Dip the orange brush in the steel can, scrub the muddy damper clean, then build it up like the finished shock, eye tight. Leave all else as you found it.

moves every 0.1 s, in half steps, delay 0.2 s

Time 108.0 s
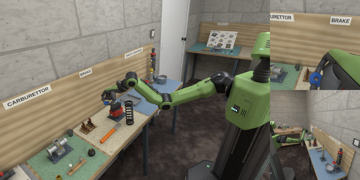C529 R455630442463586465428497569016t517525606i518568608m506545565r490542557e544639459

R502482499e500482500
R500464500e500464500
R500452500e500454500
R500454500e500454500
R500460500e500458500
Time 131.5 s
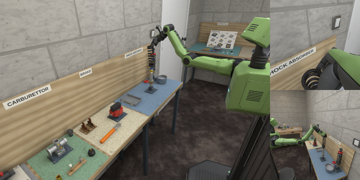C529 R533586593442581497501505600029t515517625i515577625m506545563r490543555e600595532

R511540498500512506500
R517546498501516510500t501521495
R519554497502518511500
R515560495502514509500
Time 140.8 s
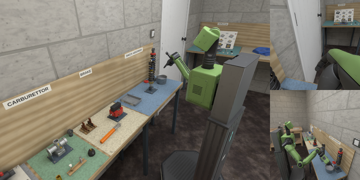C529 R576648641451581532557502582045t515505625i515587626m506544574r490540565e624657563

R387552479487462491500
R387556489494456490500
R396562505502454487500i500501500
R408568522511456488500
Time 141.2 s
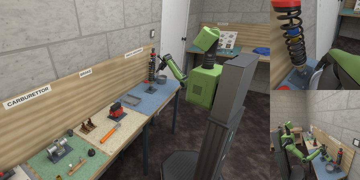C529 R553659634450586508538513592047t515504625i515589626m506544574r490540566e607656560

R434564533516466491500
R462552538516476494500
R482532531513486497500
R496516520509494498500
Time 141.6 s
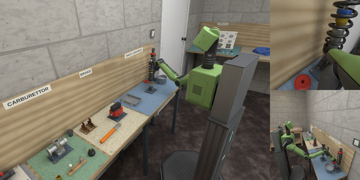C529 R533674638458591498507505600048t515504625i515590626m506544575r490540566e595651558

hold
R503502503
hold
hold
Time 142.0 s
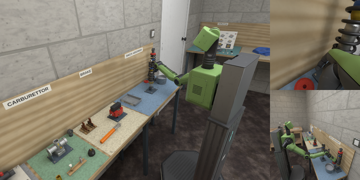C529 R531677642459591501502500600048t515504625i515590626m506544575r490540566e595650559

hold
hold
R490522501500498500500
R480546501500494500500
R476554500500494500500
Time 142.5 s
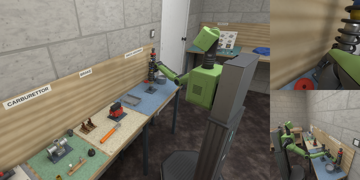C529 R532677642459591501503500600048t515504625i515590626m506544575r490540566e595650559

R479546500500494500500
R486532499
R492518499
hold
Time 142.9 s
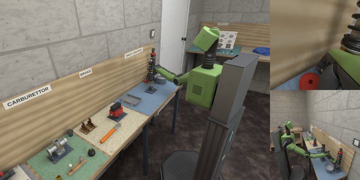C529 R527687642459591499498500600048t515504625i515590626m506544575r490540566e592648558

hold
hold
hold
hold
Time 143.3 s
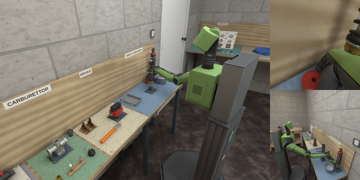C529 R526690642459591499498500600048t515504625i515590626m506544575r490540566e592648558

hold
R503500500
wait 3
Rt500503500i500496500
hold
Rt500503500i500496500
Rt500503500i500496500
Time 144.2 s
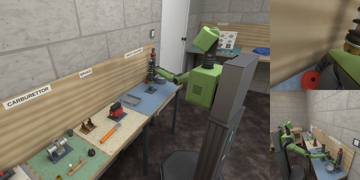C529 R526690642459591499498500600045t515505625i515588626m506544575r490540566e592648558

Rt500503500i500496500
Ri500496500
Rt500503500i500495500
Ri500495500
Rt500503500i500495500
Rt500501500i500498500
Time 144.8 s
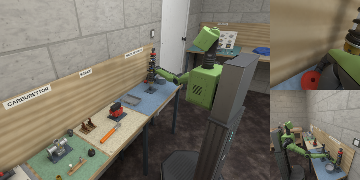C529 R526690642459591499498500600037t515510625i515580626m506544575r490540566e592648558

Rt500507499i500493499m500500498r500500498
Rt501512499i501488498m500500497r500500497
Rt501514499i501486498m500500497r500500497
Rt501516499i502485498m500500497r500500497
Rt501516498m500500497r500500497
Rm500500497r500500497
Ri501485498m500500497r500500497
R502488499
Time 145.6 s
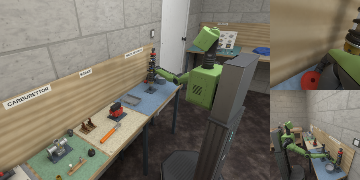C529 R526690642459591499498500600034t515511625i515578625m506544570r490540562e592648558

R506468500m500500497r500501497
R514444498500504500500
R522424492497504497500m500500497r500501498
R526408481492502491500
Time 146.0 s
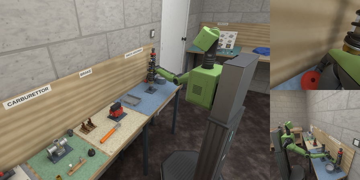C529 R527687642459591499498500600034t515512624i515578625m506544567r490541559e592648558

R526394469488500486500m500501498r500501499
R534386466487498485500
R542386469488498484500
R554390480491498484500
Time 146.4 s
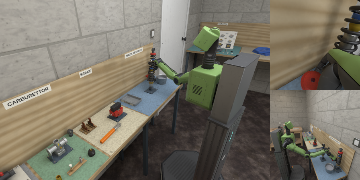C529 R532669638464593495500505600034t515512624i515579625m506544564r490542556e593647560

R563394490495498485500
R569396504498500489500
R573400514501502489500
R576404521503504492500
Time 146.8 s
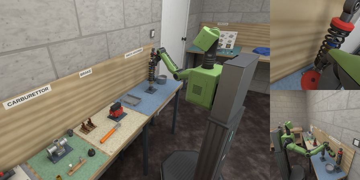C529 R546643633475596490500510599035t515512624i515579625m506545563r490542556e595636567

R579408524506506495500
R580408526507508496500
R582408524509508498500
R576416521510508499500
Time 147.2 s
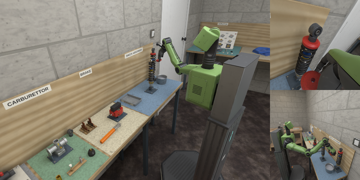C529 R560625638480598493503508600035t515512624i515579625m506545563r490542556e599627572

R566430515508508501500
R548448509504506502500
R528470505503504500500
R514488501
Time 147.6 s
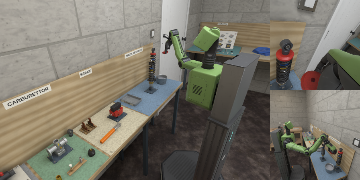C529 R576608643479598501509501600035t515512624i515579625m506545563r490542556e606617577

R506496500
hold
hold
hold
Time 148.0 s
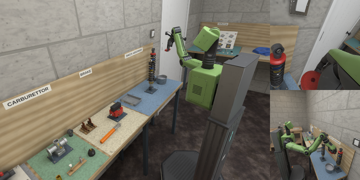C529 R580604644479598502511500599035t515512624i515579625m506545563r490542556e608614578

hold
hold
R499500498
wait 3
B497500504
B487500514
B473499530
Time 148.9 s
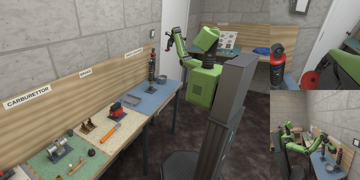C529 R579604643479598502511500599035t515512624i515579625m506545563r490542556e608614578

R501494492 B460498545
R499492490 B450498556
B442497563
R502500499500500500500 B438496568
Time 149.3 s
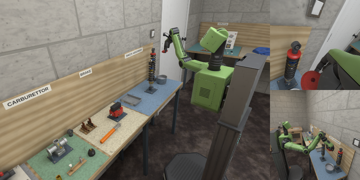C529 R569604630479598500501500600035t515512624i515579625m506545563r490542556e605614570

B438496569
B442497564
B448497557
B458498548
